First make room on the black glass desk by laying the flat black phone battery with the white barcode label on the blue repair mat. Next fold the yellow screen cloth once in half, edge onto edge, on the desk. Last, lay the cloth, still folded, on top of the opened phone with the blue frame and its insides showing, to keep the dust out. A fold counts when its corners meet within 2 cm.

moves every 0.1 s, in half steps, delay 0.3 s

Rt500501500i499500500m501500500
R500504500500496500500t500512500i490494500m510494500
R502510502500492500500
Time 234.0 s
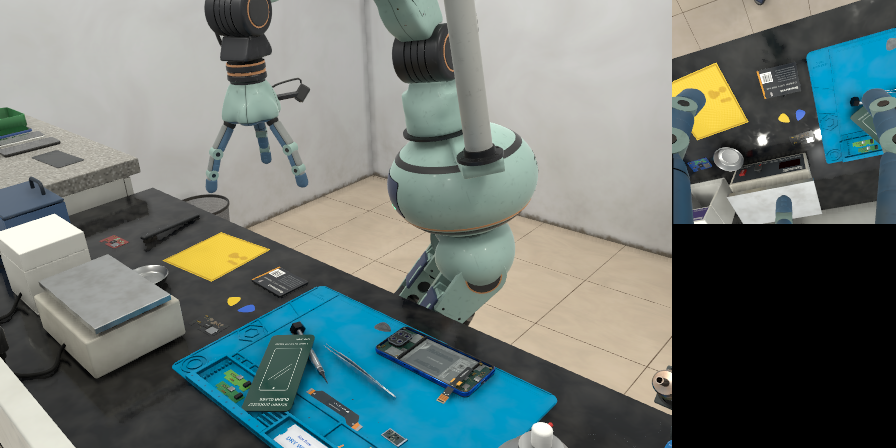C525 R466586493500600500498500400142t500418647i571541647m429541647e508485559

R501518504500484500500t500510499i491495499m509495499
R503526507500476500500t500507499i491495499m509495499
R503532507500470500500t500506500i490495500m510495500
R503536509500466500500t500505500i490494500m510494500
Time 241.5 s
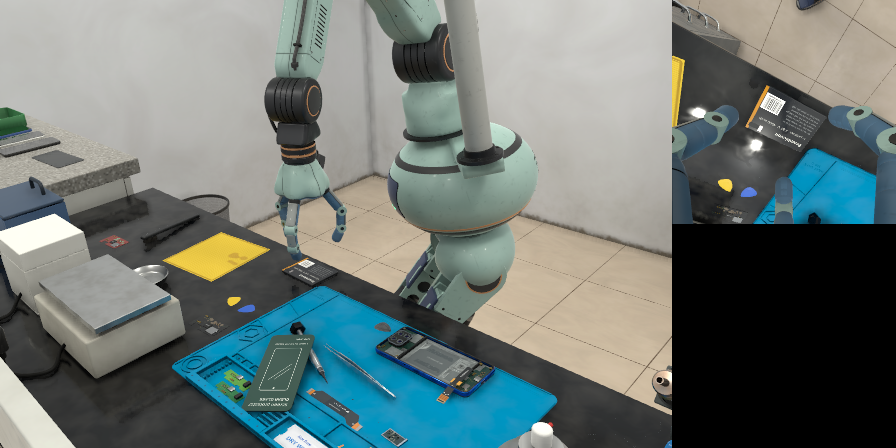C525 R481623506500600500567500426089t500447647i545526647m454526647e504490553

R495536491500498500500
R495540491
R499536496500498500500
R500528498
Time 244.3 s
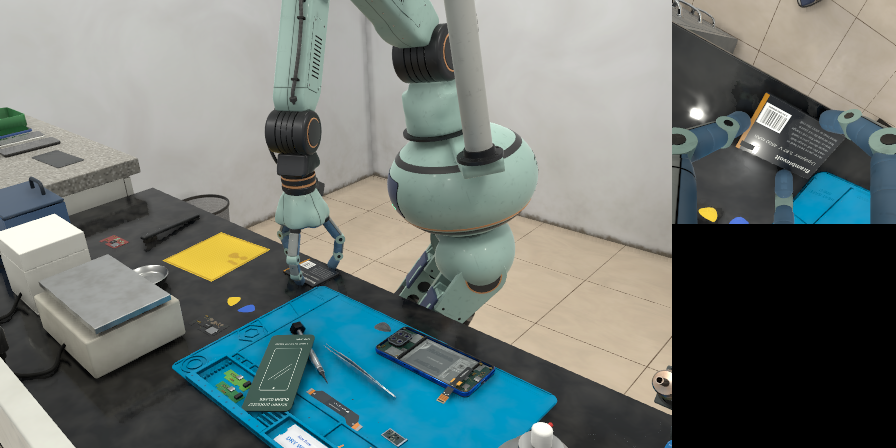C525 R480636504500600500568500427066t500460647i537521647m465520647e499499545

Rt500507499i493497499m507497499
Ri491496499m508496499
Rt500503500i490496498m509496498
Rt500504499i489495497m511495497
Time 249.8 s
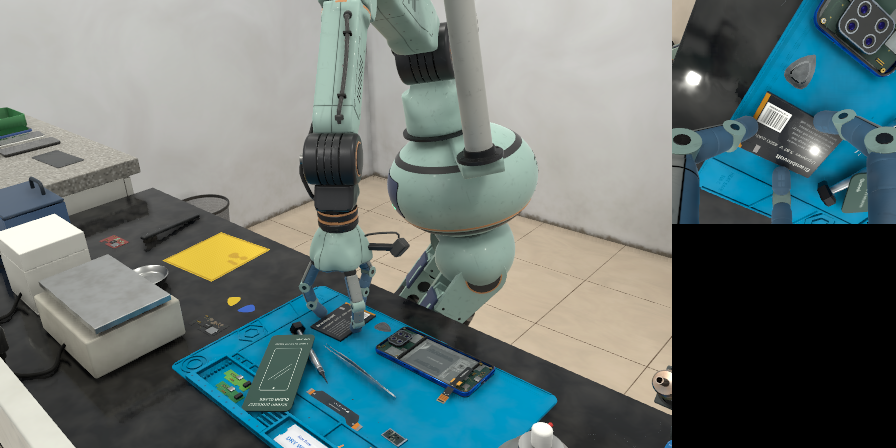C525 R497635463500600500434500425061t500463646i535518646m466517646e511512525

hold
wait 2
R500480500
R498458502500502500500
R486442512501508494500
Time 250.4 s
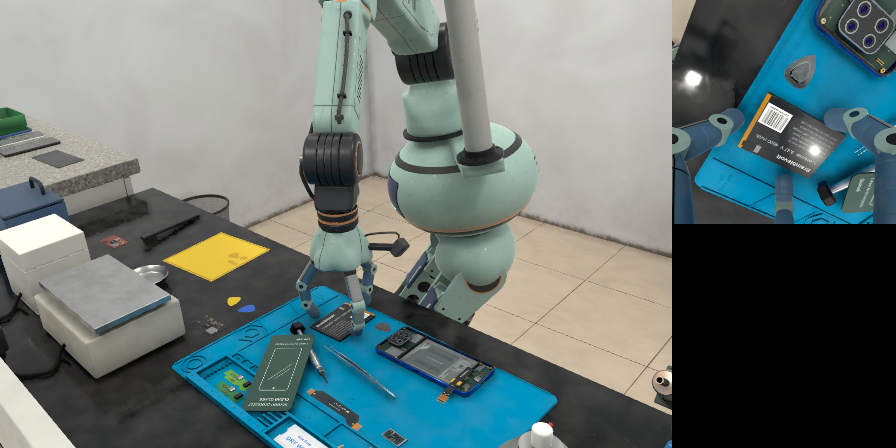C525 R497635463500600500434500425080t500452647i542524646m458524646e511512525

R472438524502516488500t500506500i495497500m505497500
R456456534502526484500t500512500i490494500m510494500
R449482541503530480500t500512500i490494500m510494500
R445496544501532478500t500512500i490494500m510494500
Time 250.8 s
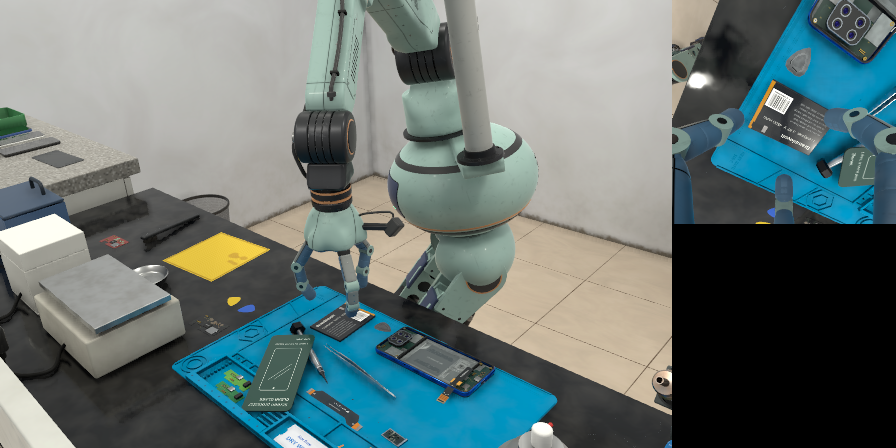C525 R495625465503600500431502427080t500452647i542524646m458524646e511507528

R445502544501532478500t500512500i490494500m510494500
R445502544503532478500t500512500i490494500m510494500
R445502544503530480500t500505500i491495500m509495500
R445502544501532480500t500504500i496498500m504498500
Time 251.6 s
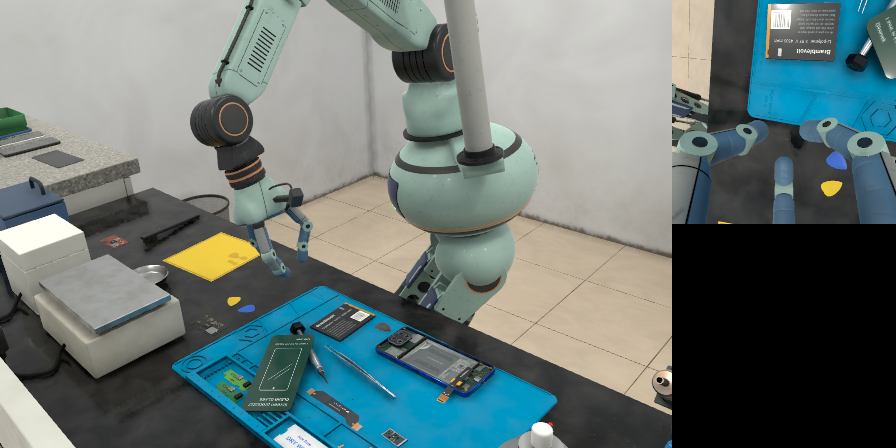C525 R471621484533594493410530469033t500476647i522512647m478513646e491508543

R447502544501530480500t500507498i491495497m509495497
R446502546501532478500t500510496i488493494m512493494
R444502546503532478500t500496502i503502502m497501502
R445502544503532480500
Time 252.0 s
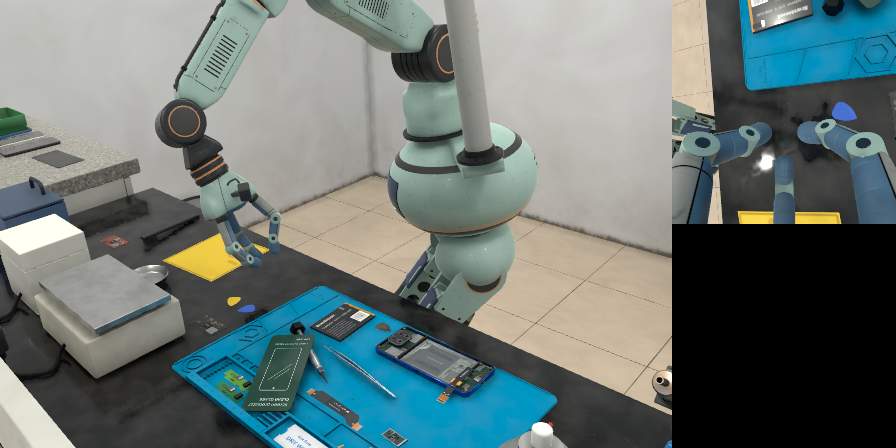C525 R461621492544589486410543488026t500479645i518511645m481511645e483512548

R446504546501532480500
R447502544501532480500
R446502546501532478500
R446502546501532478500
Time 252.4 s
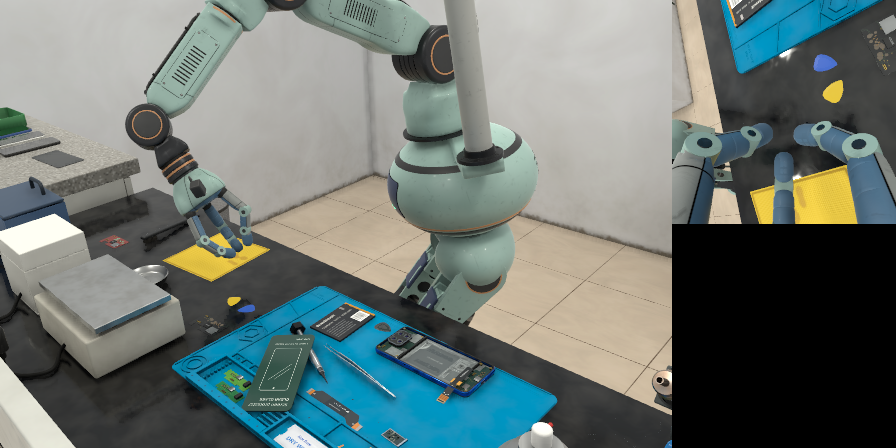C525 R448621503554580474420558512027t500478647i518511646m481510646e472519558

R449504545501532480500
R451504543501530480500
R453502541501528482500
R463502533500522486500
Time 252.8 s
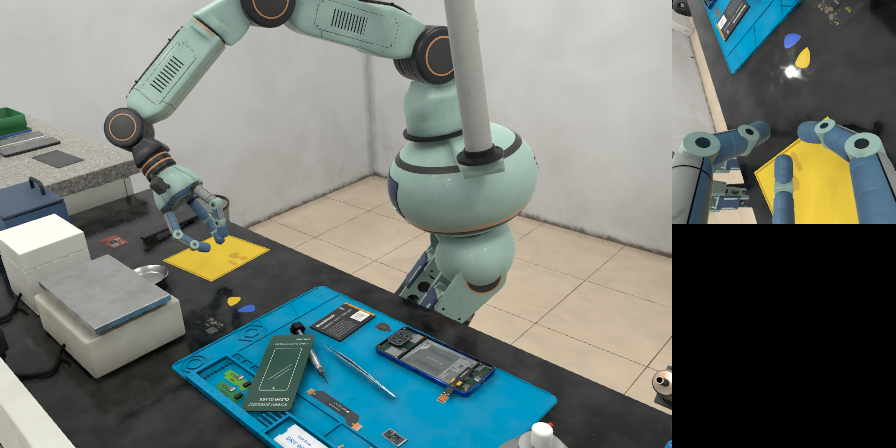C525 R436622512558571461435570531029t500477647i519512647m480511646e465527566

R474502522500516490500
R486500510
R497500504500502498500
hold
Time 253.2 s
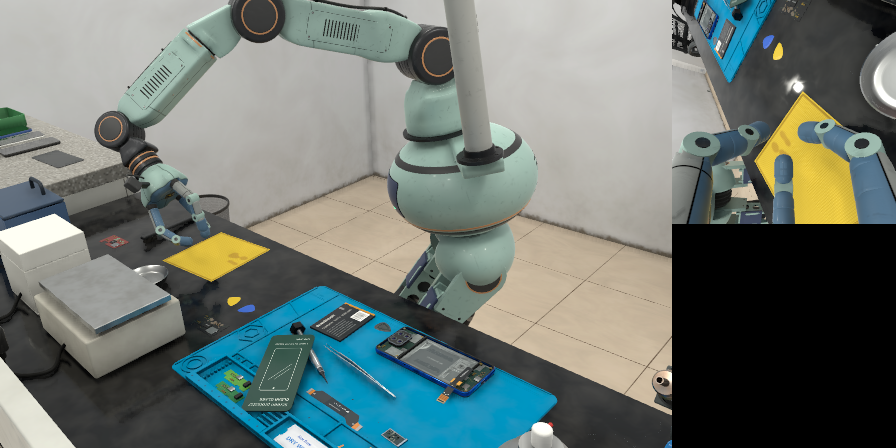C525 R428622519558565452449576541029t500477647i519512647m480511646e461533572

hold
R499514496
R495528493
R493540491500498500500
R495546491
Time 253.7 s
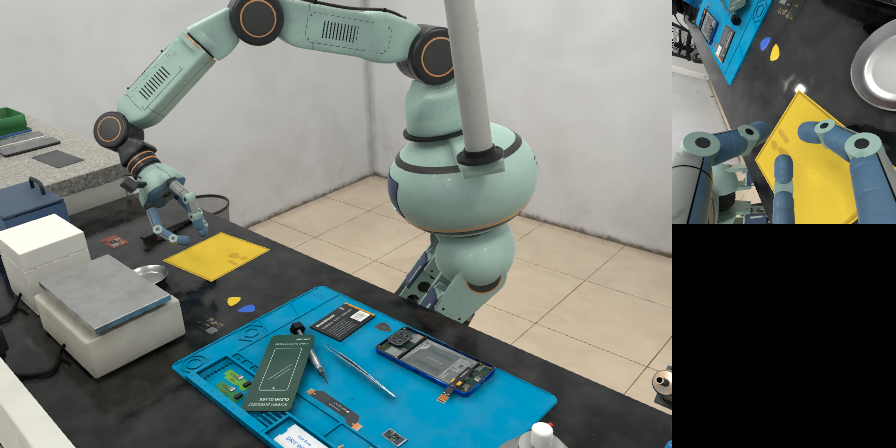C525 R427622520558565451451576542029t500477647i519512647m480511646e460535573

R497540495
R498530498
R500516500
hold
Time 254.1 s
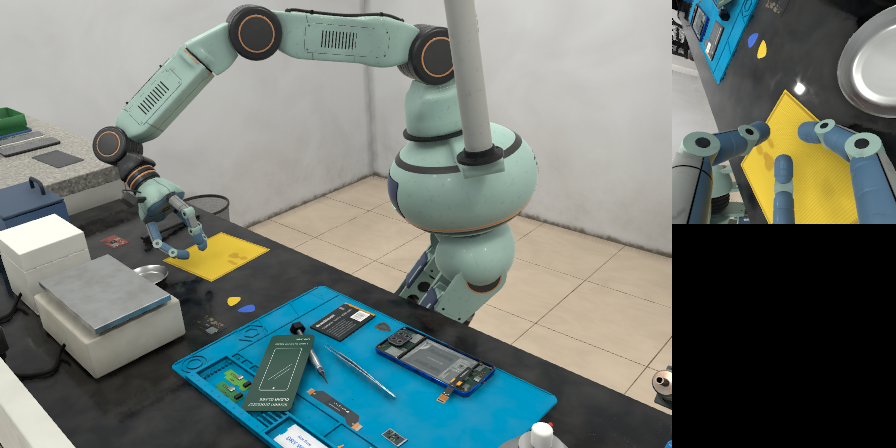C525 R426630518559564451451576541029t500477647i519512647m480511646e458542571

R500500500
hold
hold
R500502500
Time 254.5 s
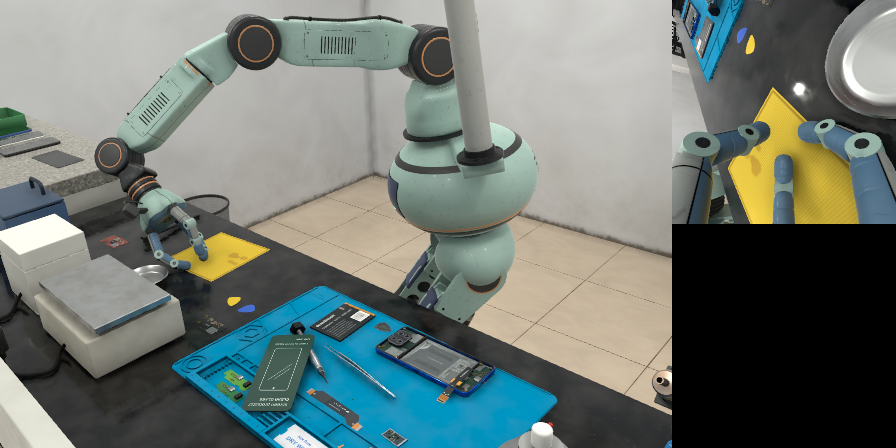C525 R426634518559564451450576541029t500477647i519512647m480511646e458545571

R500504500
R500506500
R500506500
R500506500m500501500
Rt500501500i500501500m501501500
R500506500t500504499i495499499m505499499
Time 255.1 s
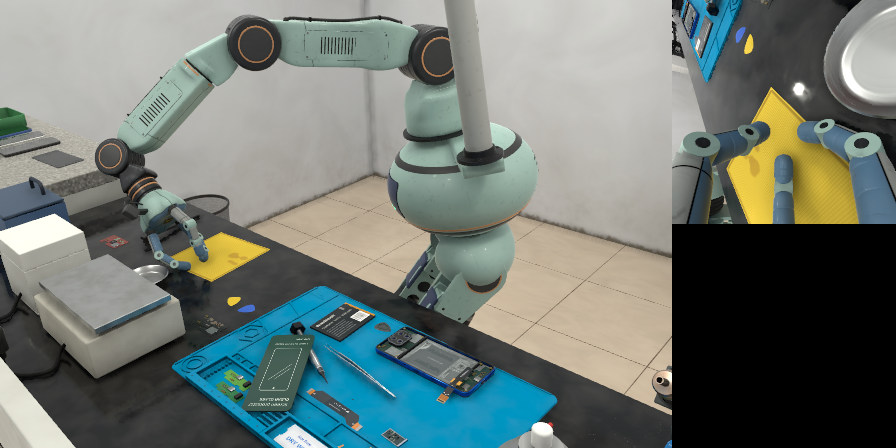C525 R426634518559565451450576541029t500477647i519511646m480511646e458546571

R498508502t500505498i494499498m506499498
R498508502t500505498i494499498m506499498
R498506502t500503499m503500499
R497504504t500502500i497501500m503501500
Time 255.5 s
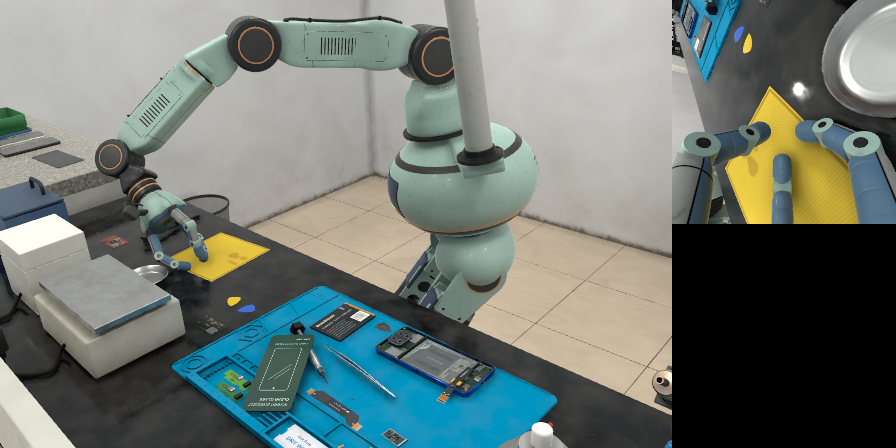C525 R426635518559565451450576541026t500478647i519508646m482508646e458546571

R497506504i499502501m501502501
Rt500502499i498501500m502501500
R498506502t500502499i498501500m502501500
Rt500502499
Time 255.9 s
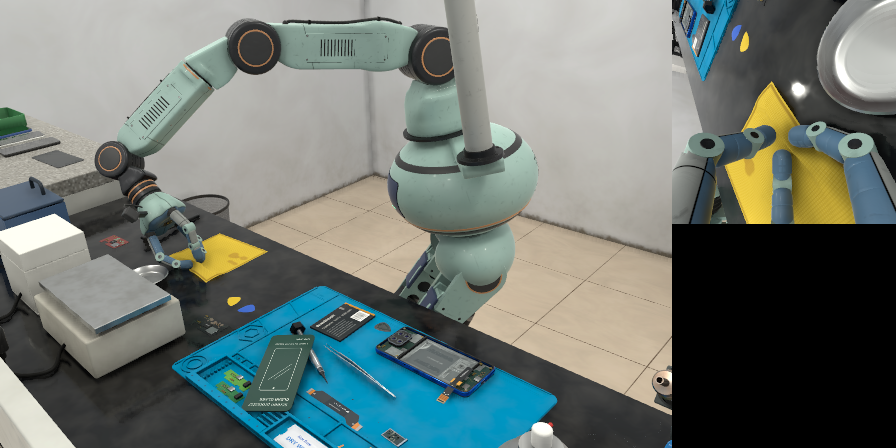C525 R425636518559565451450576541014t500483645i513506643m487506643e457547571

hold
Rt500501500i499502501
Rm501502501
hold
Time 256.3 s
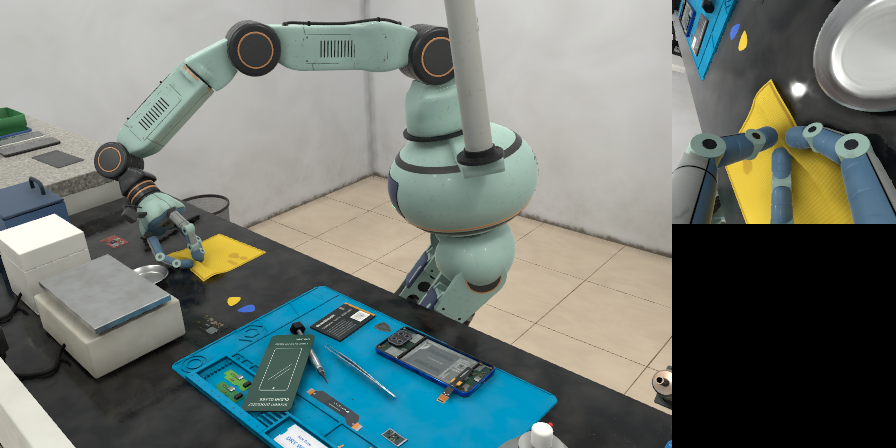C525 R425636519559564451450576541009t500485644i511504643m489504643e457548572

Rt500501500
Ri499502500m501502500
Rt500504499i496500499m504500499
Ri495500498m505500498
Rt500504499
Rt500503499i496500499m504500499
R502492502
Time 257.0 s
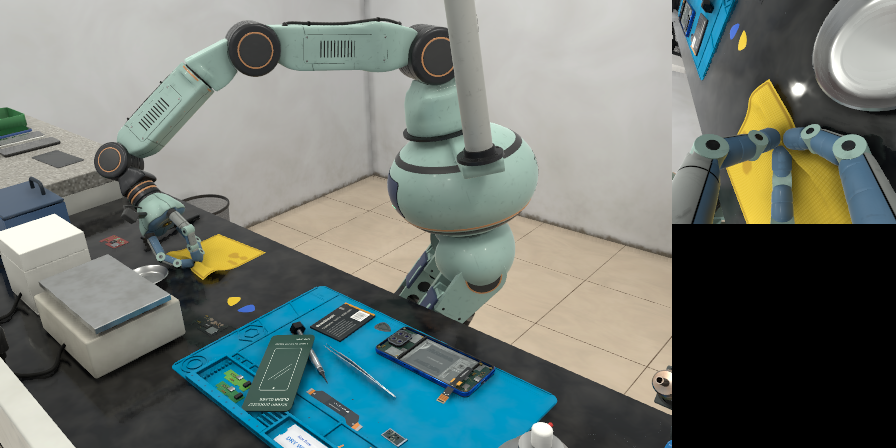C525 R425636519559565451450576541003t500488644i508503642m492503642e457548572

R503480505i496499499m504499499
R507468509i495499498
R510462514t500502499m505498498
R517460521
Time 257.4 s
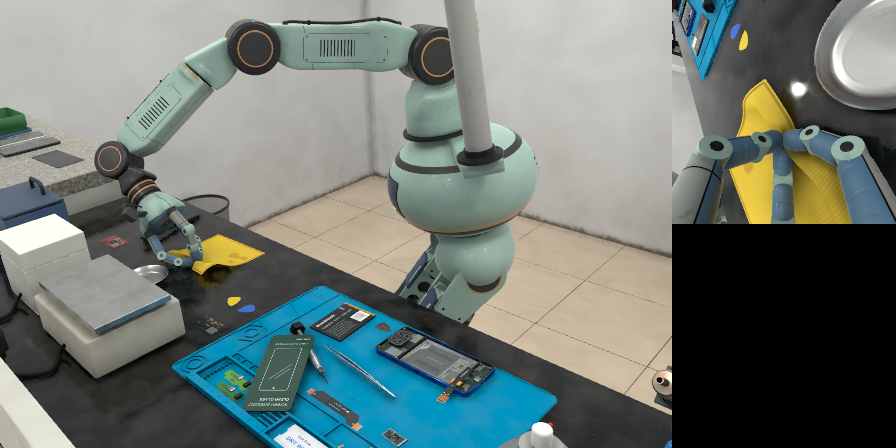C525 R425634519559565451450576541001t500491643i508503643m492503643e457546572

R524464528t500502500
R529472533i495498498
R535480538
R533490535t500502500i494498498m506498498
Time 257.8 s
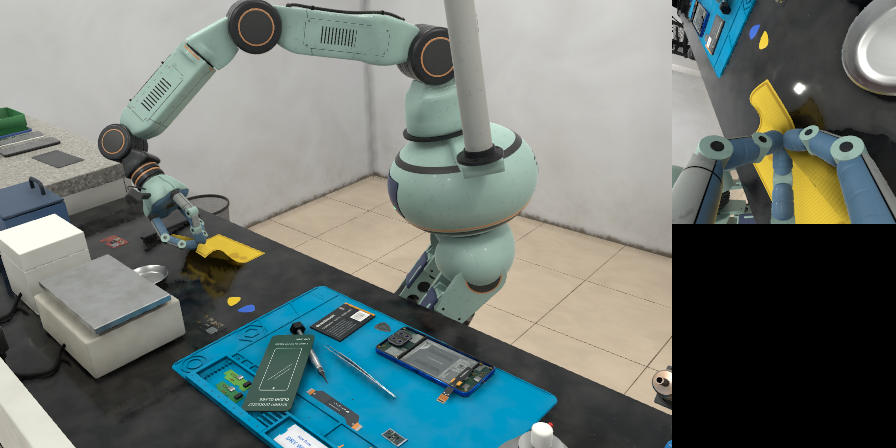C525 R429626524558565451450576541000t500492643i508503643m493503643e459535575

R526498530t500503499
R517502519
Rt500504499i493498497m507498497
hold
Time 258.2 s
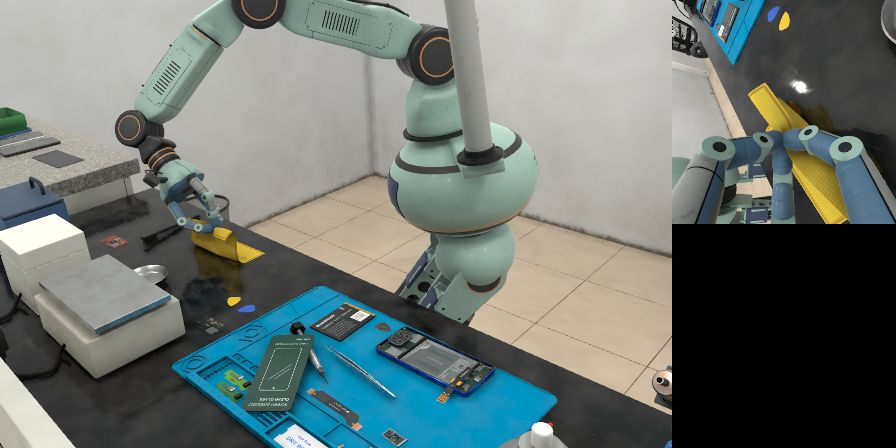C525 R435624530558565451450576541000t500492644i508503644m492503644e461527578

Ri493497496
Rt500504498i492497496m508497496
hold
hold
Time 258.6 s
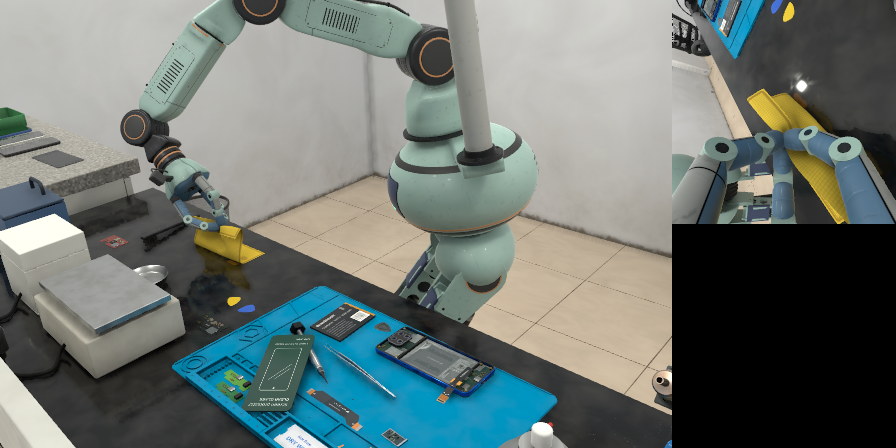C525 R436624532559565451450576541000t500493644i508503644m493503644e462525579

hold
hold
hold
hold
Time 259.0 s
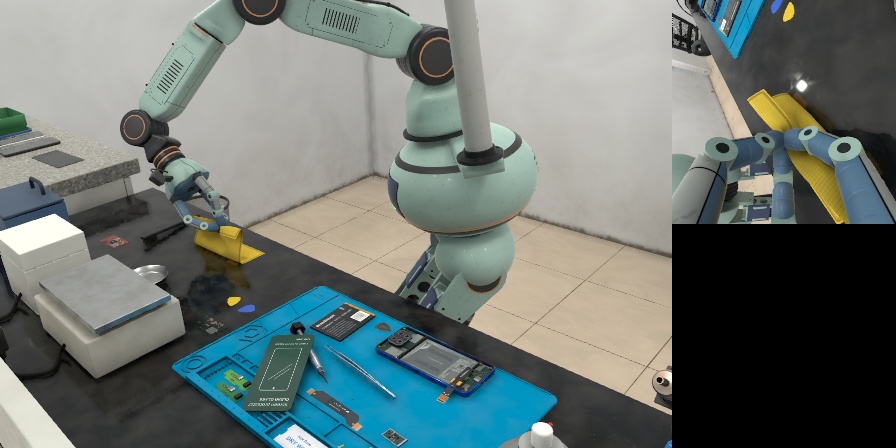C525 R436624532559565451450576541000t500493644i507503644m493503644e462525579

hold
hold
hold
hold
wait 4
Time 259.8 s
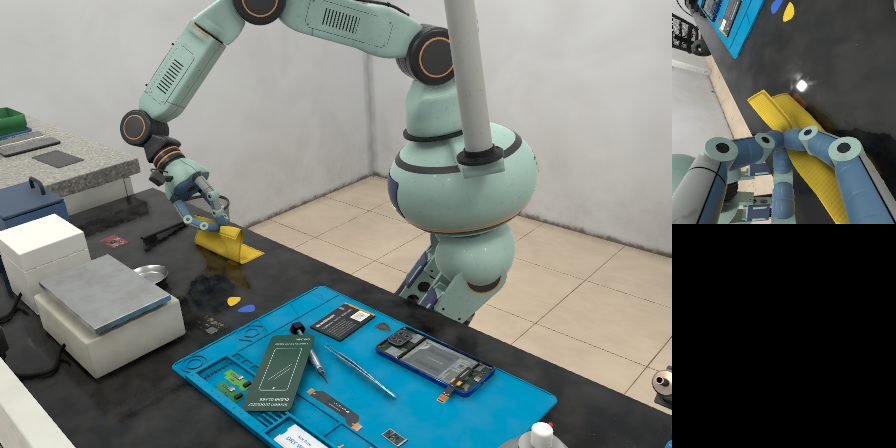C525 R436624532559565451450576541000t500493644i507503644m493503644e462525579

hold
hold
hold
hold
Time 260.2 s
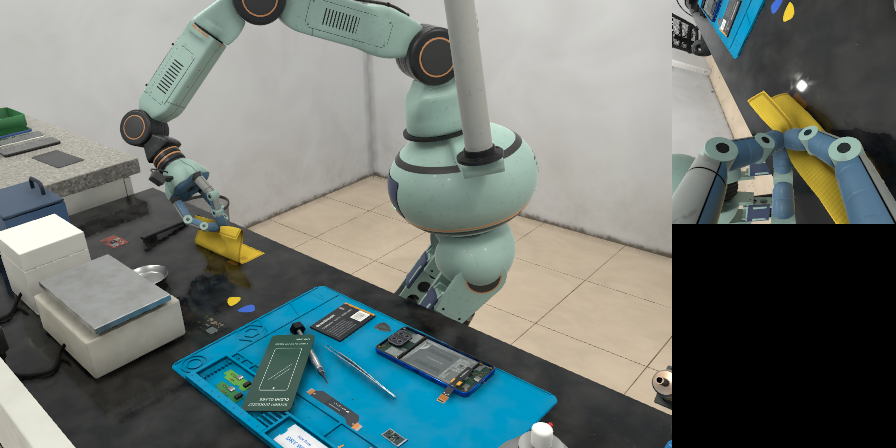C525 R436624532559565451450576541000t500493644i507503644m493503644e462525579

R508506511498502500500
R517514521
R522518528500504500500
R524522528
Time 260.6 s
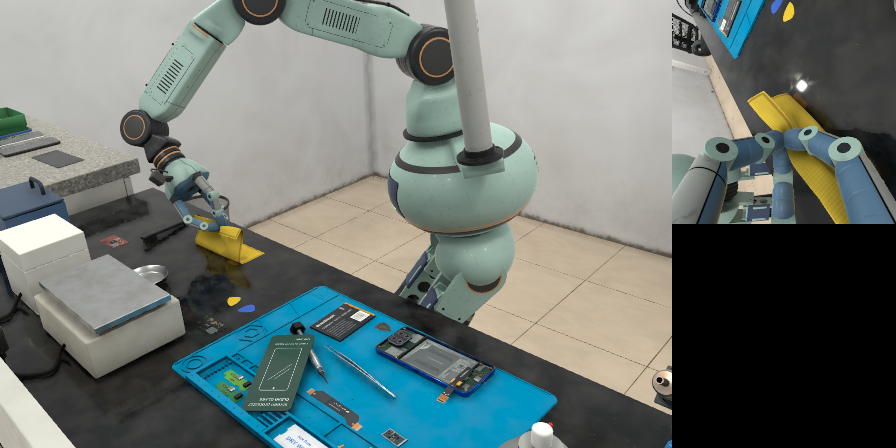C525 R436624532559564451450576541000t500493644i507503644m493503644e462525580

R524524526500502500500
R521524523
R517522519
R514520516
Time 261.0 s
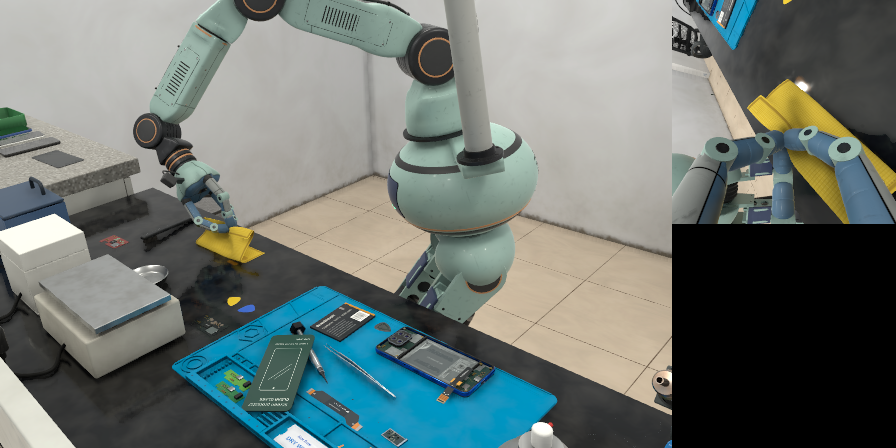C525 R441628538558564449452577542000t500493644i507503644m493503644e462524583

R509512509
hold
hold
hold
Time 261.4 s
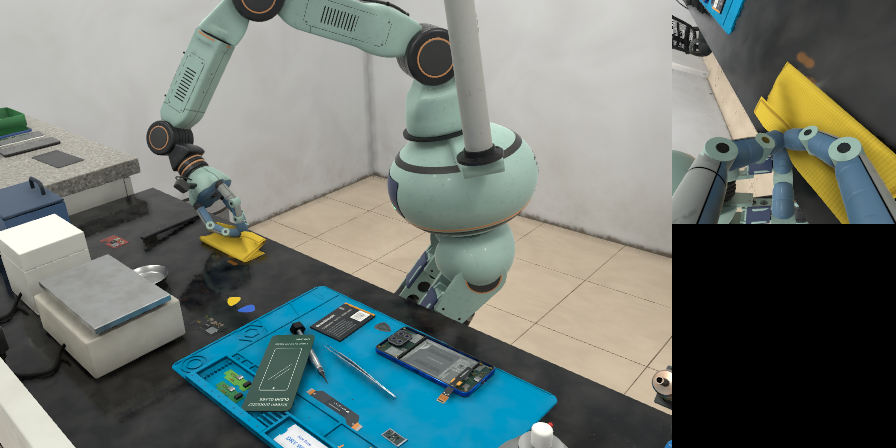C525 R444633542557564449452577542000t500493644i507503644m493503644e462524584

hold
hold
hold
hold
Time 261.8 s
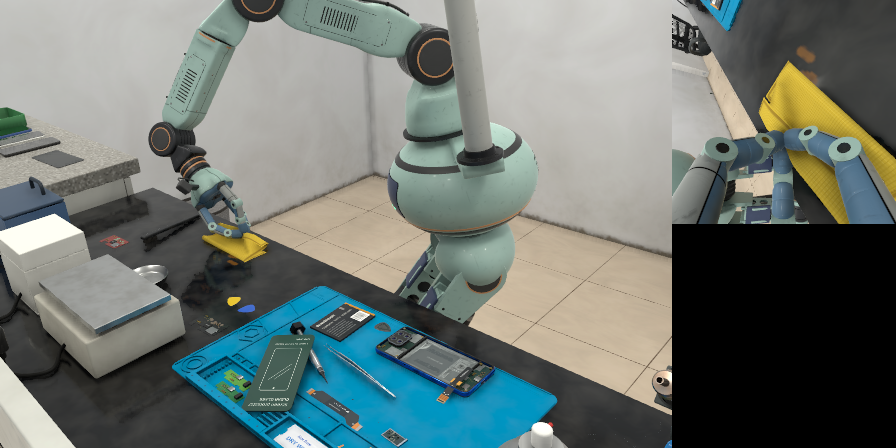C525 R445633542557564449452577542000t500493644i507503644m493503644e461525584

hold
hold
hold
hold
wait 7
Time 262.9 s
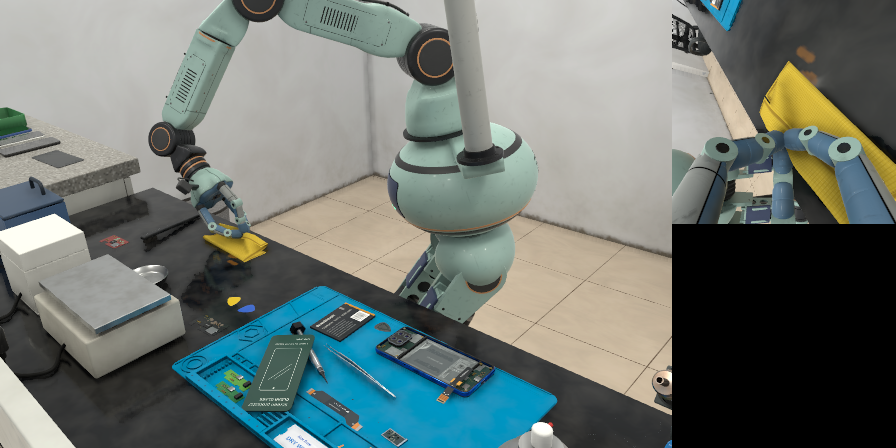C525 R445633542557564449452577542000t500493644i507503644m492503644e461525584

hold
hold
hold
hold
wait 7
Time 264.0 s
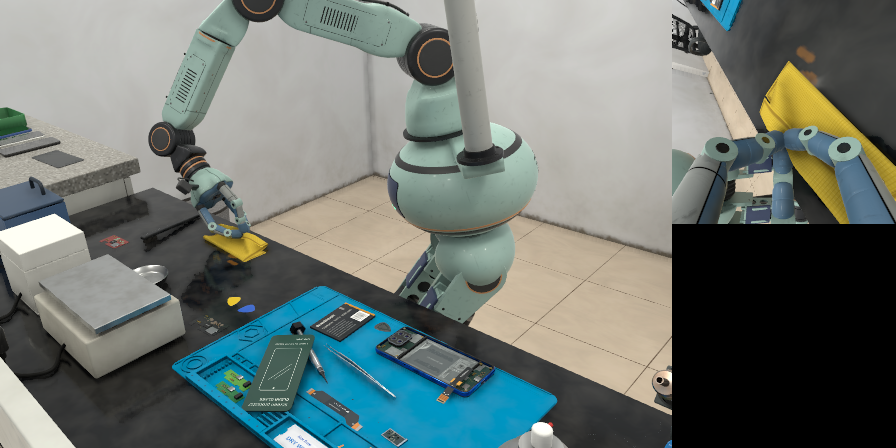C525 R445633542557564449452577542000t500493644i508503644m492503644e461525584

hold
hold
hold
hold
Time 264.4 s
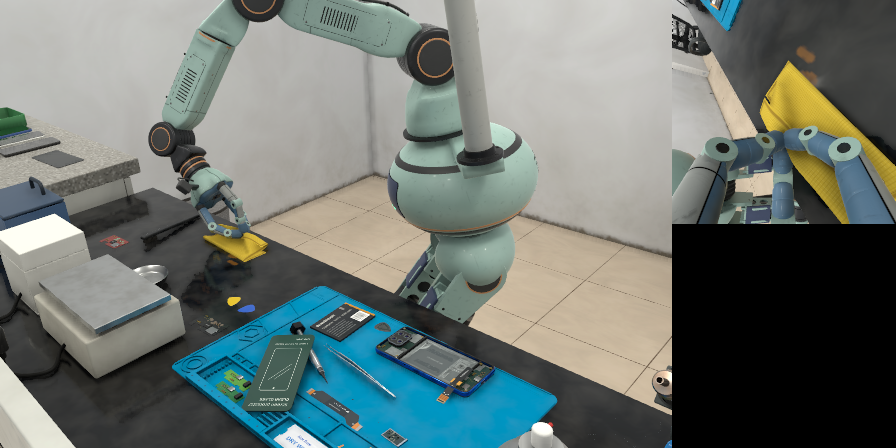C525 R445633542557564449452577542000t500493644i508503644m492503644e461525584

hold
hold
hold
hold
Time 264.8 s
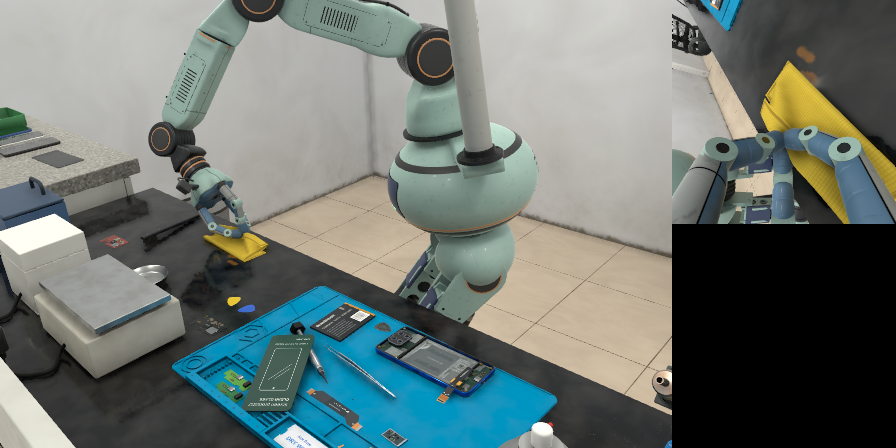C525 R445633542557564449452577542000t500493644i508503644m492503644e461525584

hold
hold
hold
hold
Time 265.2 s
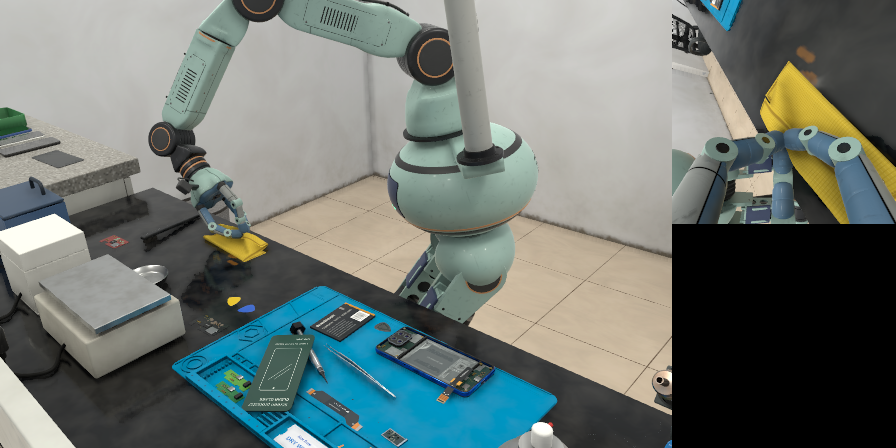C525 R445633542557564449452577542000t500493644i508503644m492503644e461525584

hold
hold
hold
hold
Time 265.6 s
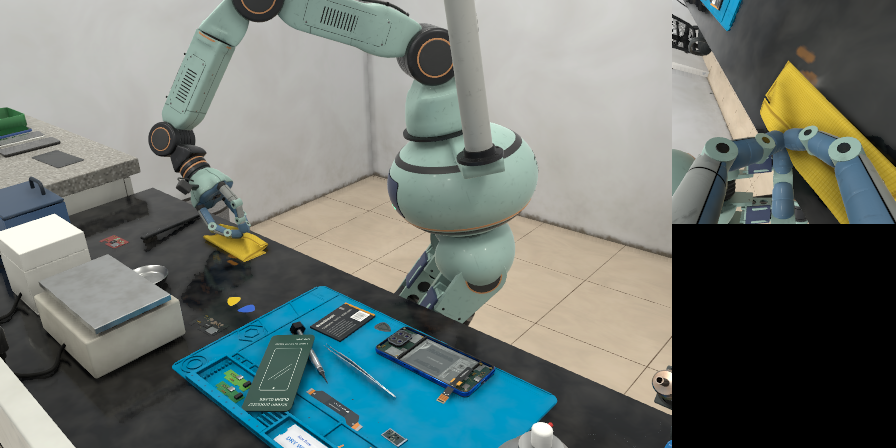C525 R445633542557564449452577542000t500493644i508503644m492503644e461525584

hold
hold
hold
hold
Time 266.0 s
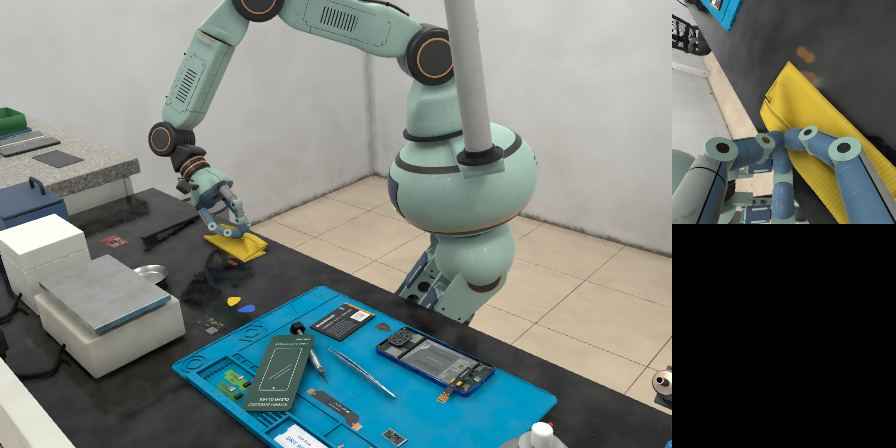C525 R445633542557564449452577542000t500493644i508503644m492503644e461525584

hold
hold
hold
hold
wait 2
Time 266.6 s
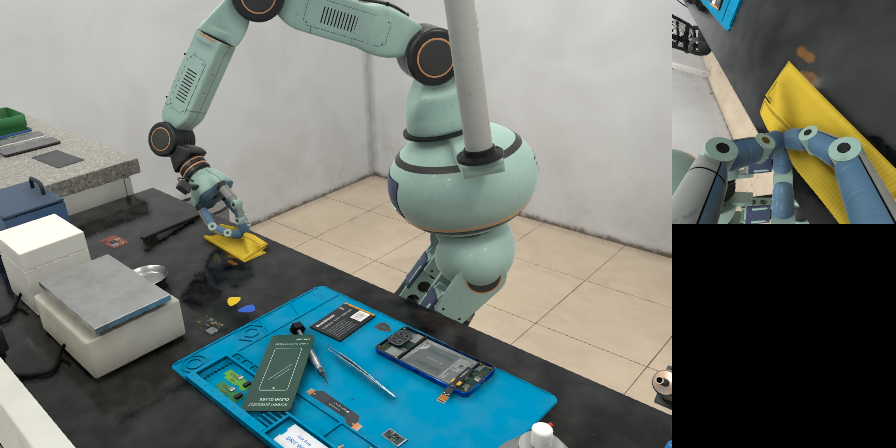C525 R445633542557564449452577542000t500493644i508503644m492503644e461525584

hold
hold
hold
hold
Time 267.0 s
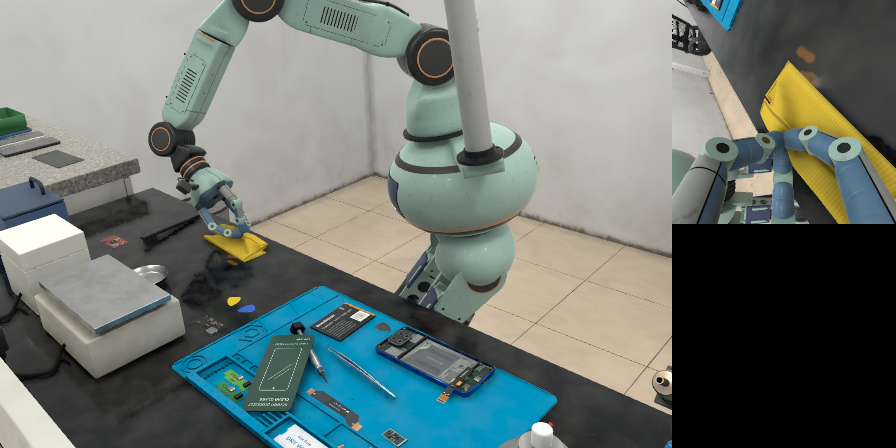C525 R445633542557564449452577542000t500493644i508503644m492503644e461525584

hold
hold
hold
hold
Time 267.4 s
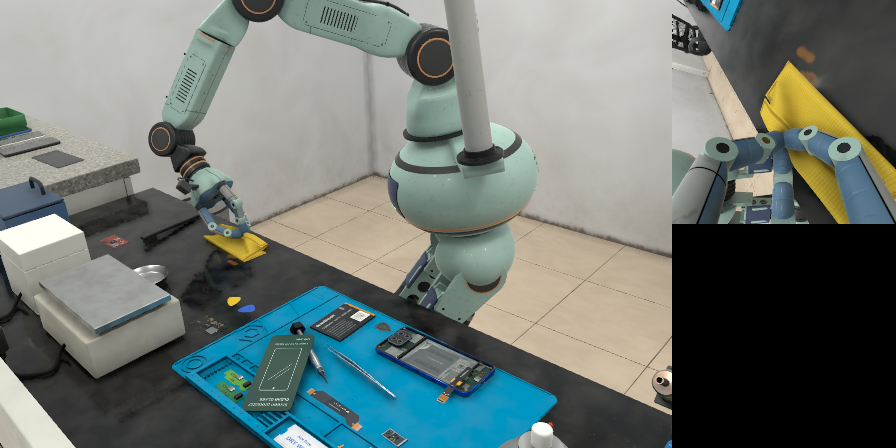C525 R445633542557564449452577542000t500493644i508503644m492503644e461525584

hold
hold
hold
hold
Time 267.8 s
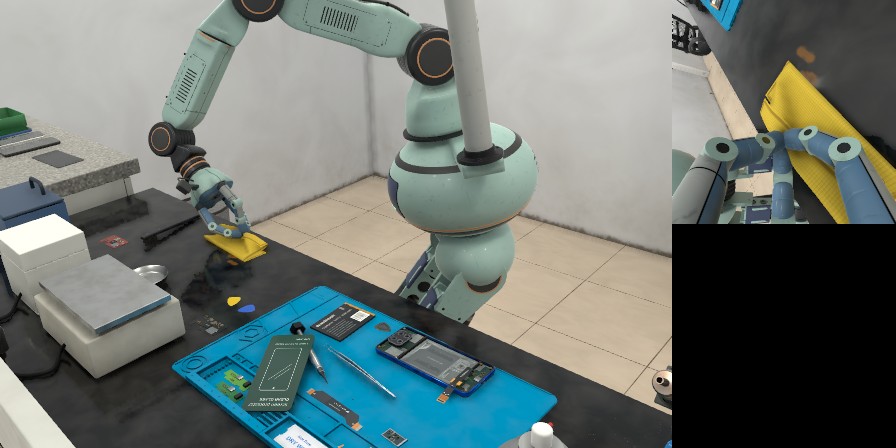C525 R445633542557564449452577542000t500493644i508503644m492503645e461525584

hold
hold
hold
hold
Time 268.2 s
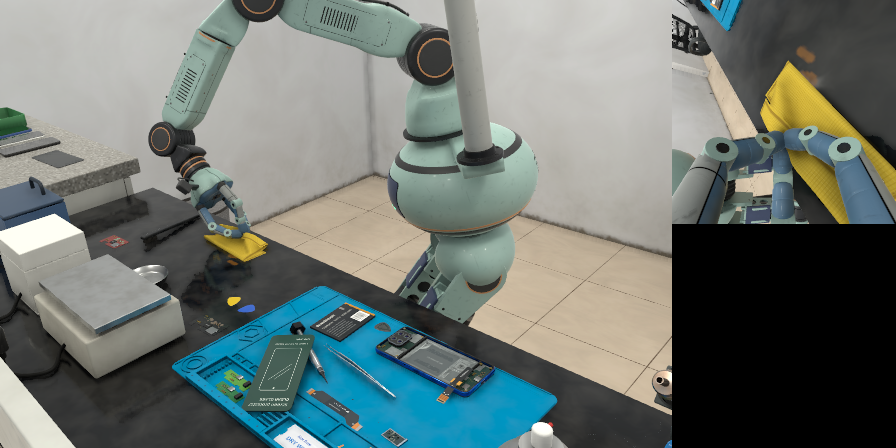C525 R445633542557564449452577542000t500493644i508503644m492503645e461525584

hold
hold
R495488493502504500500i492497496
R490476484502508502500
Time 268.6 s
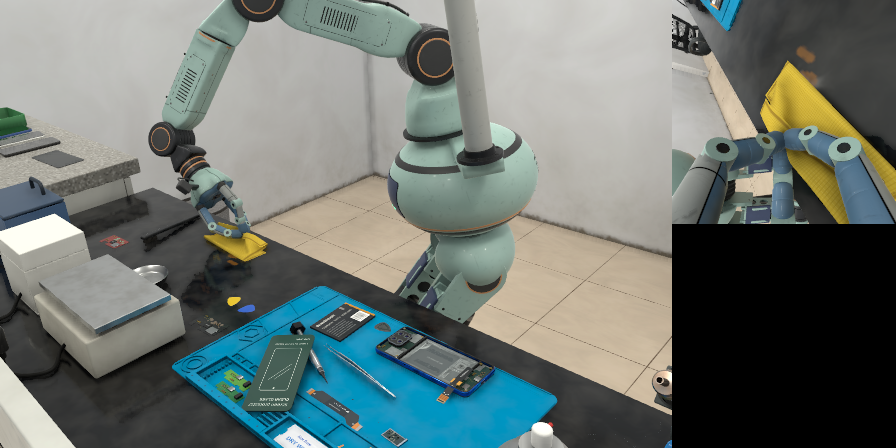C525 R445633542557564449452577542000t500494644i508503644m492503645e461525584

R487470480504510503500
R487470478504512503500
R487470478503512505500
R491474480505510505500
